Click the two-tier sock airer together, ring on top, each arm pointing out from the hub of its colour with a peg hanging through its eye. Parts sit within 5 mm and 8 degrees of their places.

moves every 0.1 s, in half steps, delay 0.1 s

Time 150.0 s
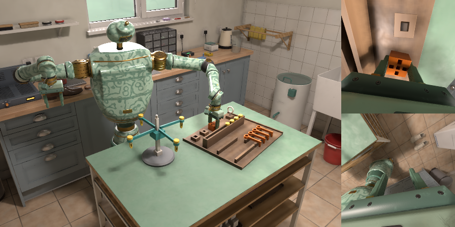C527 R353656576500600501406500466060e297628615 L564718625500600500440500580047e558642693

L500496500500500500490
L500482500500500500490
L498462500
L491430494500498500500
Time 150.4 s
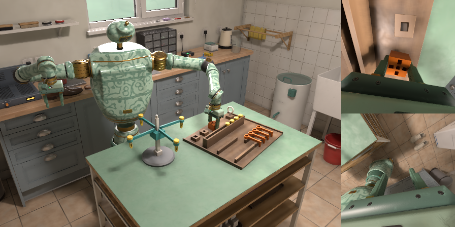C527 R353656576500600501406500466060e297628615 L564715624500600500440500580047e558641693

L480402488500494500500e502472498
L465388472500490500500e502470480
L448386456502486500500
L432396445502482500500
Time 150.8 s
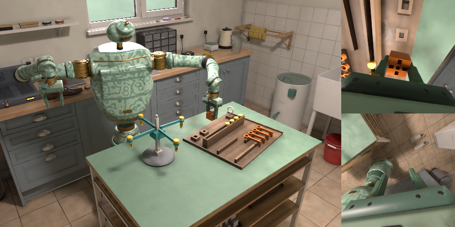C527 R352656576500600501406500466060e297628615 L558694620501600500435501576047e558636693

L422408435502478502500
L415422429502476502500
L409430426500476500500
L406438423500474500500
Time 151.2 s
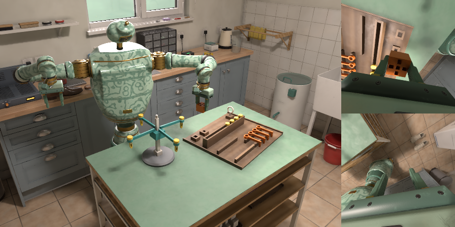C527 R353656576500600501406500466060e297628615 L541675605500600501423500564047e557630677

L404444423500474500500
L403446418498474500500
L403448418498472502500
L404450421498472502500
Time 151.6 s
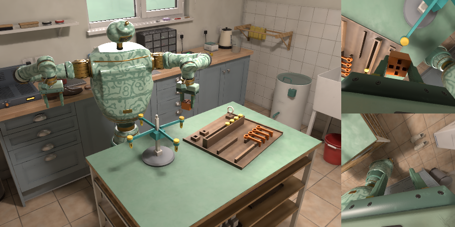C527 R353656576500600501406500466060e297628615 L520662587501600501412500547047e548620655

L402450420498474500500
L402450420498474500500
L404452421498474502500
L411466426498474502500
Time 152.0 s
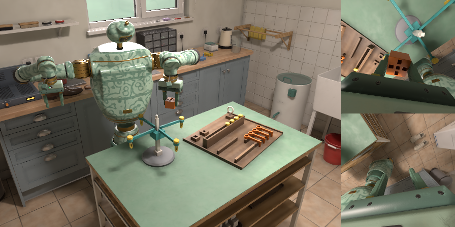C527 R352656576500600501406500466060e297628615 L498651569501600501404500528047e529609635

L423486437498478500500
L450512457498486500500
L478530479498494502500
L495528493498498502500
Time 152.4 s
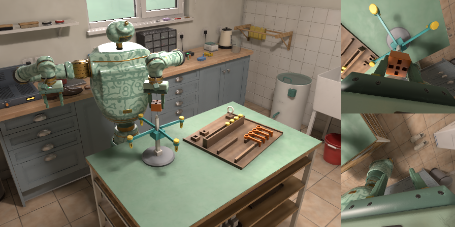C527 R352656576500600501406500466060e297628615 L484650557501600501401501514047e508607624

L500520500
L500510502
L500506502
hold
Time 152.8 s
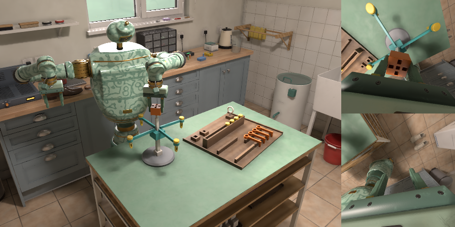C527 R352656576500600501406500466060e297628615 L483654556500600500401500514047e509610623

hold
hold
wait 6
L500504498
L500508498500500498500
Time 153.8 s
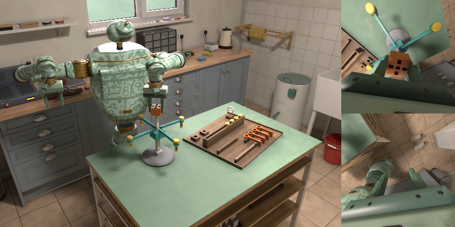C527 R352656576500600501406500466060e297628615 L484655556500600500401500514047e509610623

L500508500
L500508500
L502508500
L500508502
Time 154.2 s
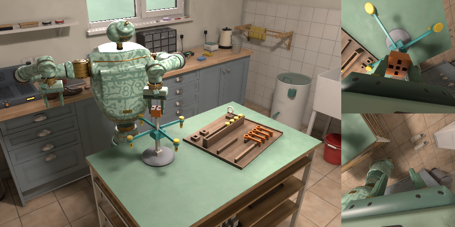C527 R352656576500600501406500466060e297628615 L484657556501600501401501514047e509611622

L500510502
L500512500
hold
L500502502
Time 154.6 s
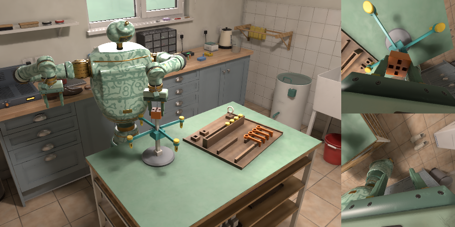C527 R352656576500600501406500466060e297628615 L484659556501600500401501514047e510612622

hold
hold
L500504500
L500510500
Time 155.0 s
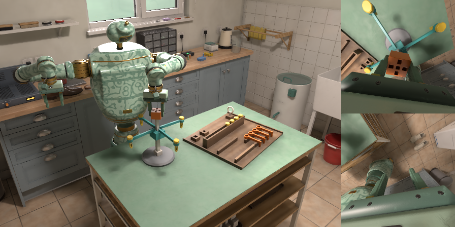C527 R352656576500600501406500466060e297628615 L484660556501600500401501514047e510612622

L500516502
L502520502
L502528500
L502534500
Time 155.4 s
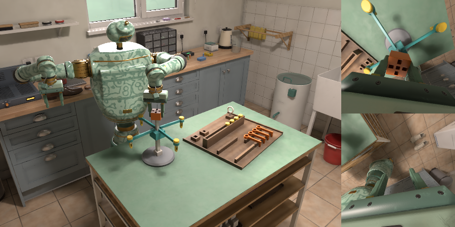C527 R352656576500600501406500466060e297628615 L484661556501600500401501514047e510613622

hold
hold
L502522498
L502510498
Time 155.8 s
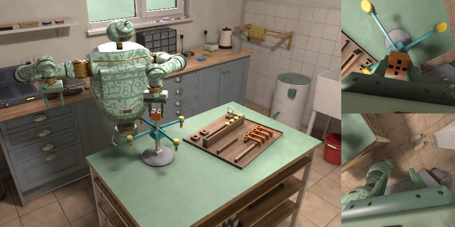C527 R352656576500600501406500466060e297628615 L484661556501600500401501514047e510614622

L500500500
L500490500
L502488502
hold
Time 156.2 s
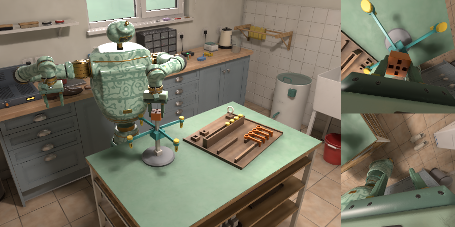C527 R353656576500600501406500466060e297628615 L484661556501600501401500514047e510613622

L500488502
hold
L500488502500500500519
hold
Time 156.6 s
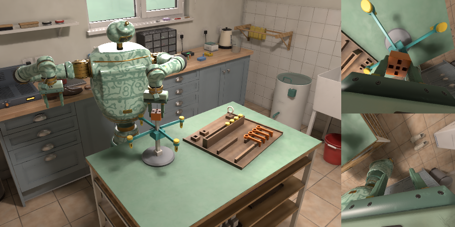C527 R353656576500600501406500466060e297628615 L484661556501600501401500514047e510613622

hold
hold
L500500500
L500486502
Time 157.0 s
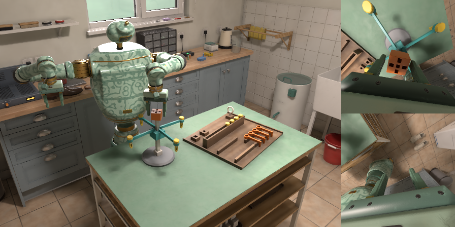C527 R352656576500600501406500466060e297628615 L484659556500600501401500514066e510613622

L501468504
L507448506500502500500
L518438512500506500460
L544454532500516500460
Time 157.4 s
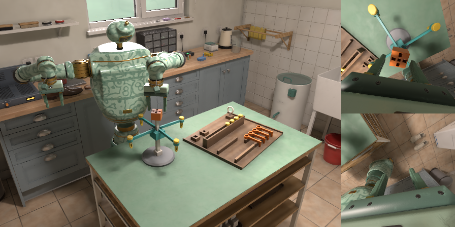C527 R352656576500600501406500466060e297628615 L485651557500600501401500515066e509609623

L575478553500526500469
L597506565500532500500
L604528571500536500500
L605540573502536500500
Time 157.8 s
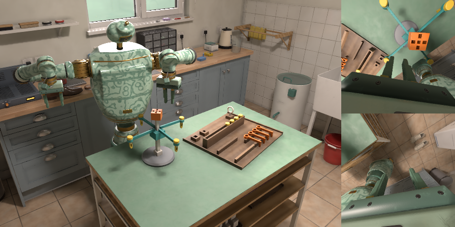C527 R353656576500600501406500466060e297628615 L502648568501600500406501535023e524607632

L605544573502536500500
L605544573502536500500
L605544573502536498500
L605544573502536498500
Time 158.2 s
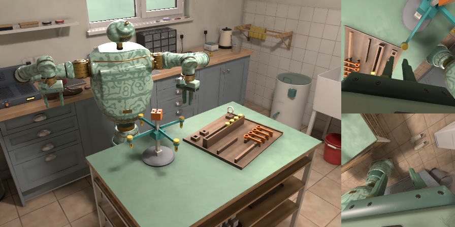C527 R353656576500600501406500466060e297628615 L525657584500600500419500559023e544617649

L605544573500536500500
L603544573500536500500
L605544573502536500500
L603542573502536498500
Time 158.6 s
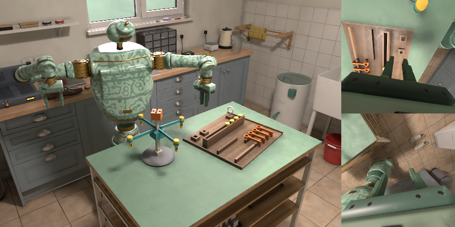C527 R353656576500600501406500466060e297628615 L548667601500600500439500580023e554627668

L602542570500536498500
L602542570500536500500
L603542573500536500500
L603544573500536498500
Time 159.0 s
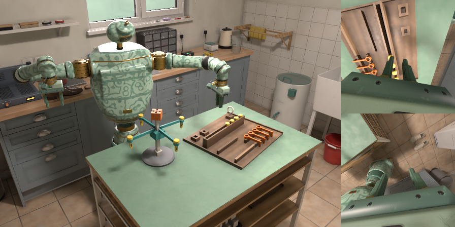C527 R352656576500600501406500466060e297628615 L568676614500600500461500592023e558634684

L604544571498536498500
L604542571498536498500
L604542571500536498500
L602544570500536498500
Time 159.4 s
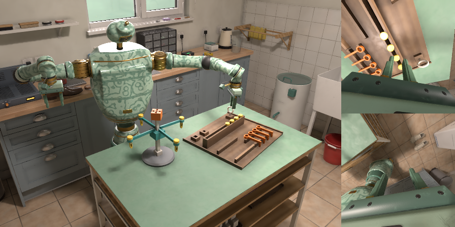C527 R352656576500600501406500466060e297628615 L594686633500600500491500600023e558636694

L600546570500536498500
L590552560498530498500e501510476
L574558548498526498500
L545550530500516498500
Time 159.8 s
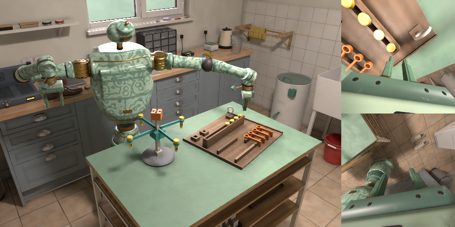C527 R353656576500600501406500466060e297628615 L615698647499600500516500599023e558639692

L518538510500506498500
L506520501
hold
L500498500500500498500
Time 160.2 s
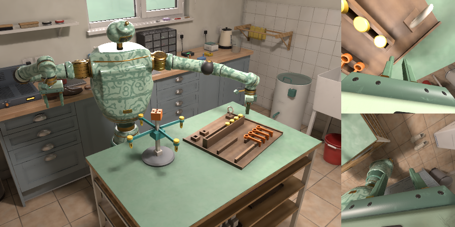C527 R353656576500600501406500466060e297628615 L619704650499600500521500598023e558642686

hold
hold
hold
B498504495
L500500500 B495510486
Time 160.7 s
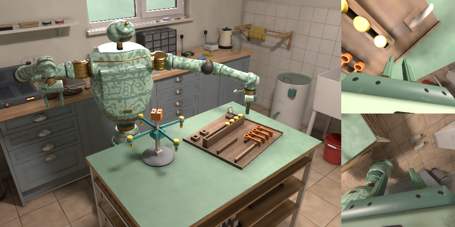C527 R353656576500600501406500466060e297628615 L619704650500600501521499598023e558642687

B493516476
B490522467
B488527460
B486532452
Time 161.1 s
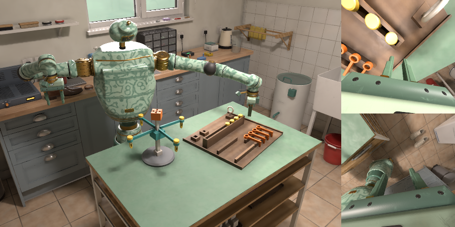C527 R350656586500600501404500473060e298628629 L622704641500600501528499596023e563642682

B484536447
B483539443
B483540441
B483540441
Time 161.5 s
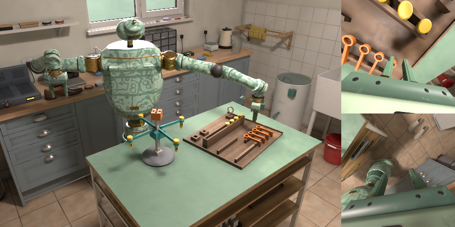C527 R348656609500600501401500489060e303628660 L625704620500600501543499590023e573642670

B483540442
B484537445
B485534450
B487530457
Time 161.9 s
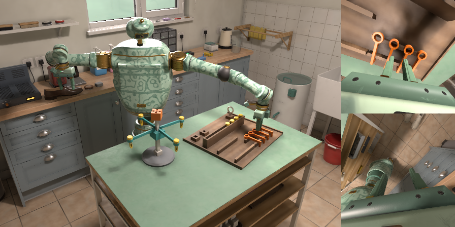C527 R350656635500600501400500506060e314628692 L624704597500600501558499581023e582642655

B489524465
B492518473
B495511482
B497505492
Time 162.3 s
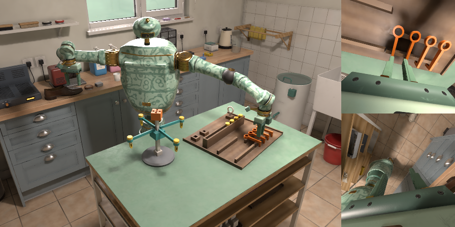C527 R353656649500600501401500517060e325628712 L622705583500600501566499575023e586642644

hold
hold
hold
L500504492500502500500
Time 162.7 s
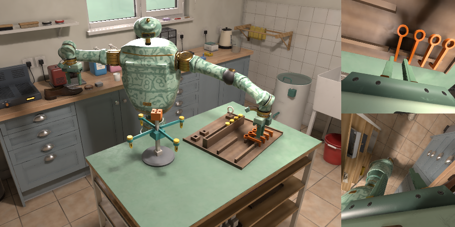C527 R354656653500600501402500519060e326628714 L621704580500600501568499573023e586642643

L499510487
L496512489500502500500
L499512496
L500510500
